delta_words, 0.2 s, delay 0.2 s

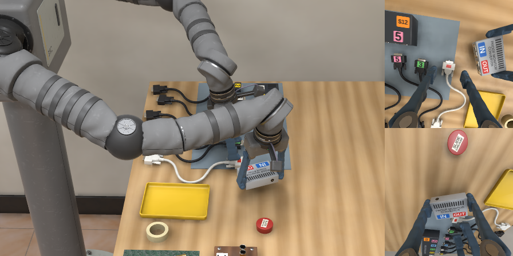R 136 1068 1255, -6 98 21, -95 1 -31, 89. L 75 1059 1374, 17 99 -1, -9 1 -100, 62. Camera 1126, -2 59 81, 100 4 0

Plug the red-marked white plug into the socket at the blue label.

R left 2 up 1 near 1 ccw 29 close 10 L right 0 tipaway 0
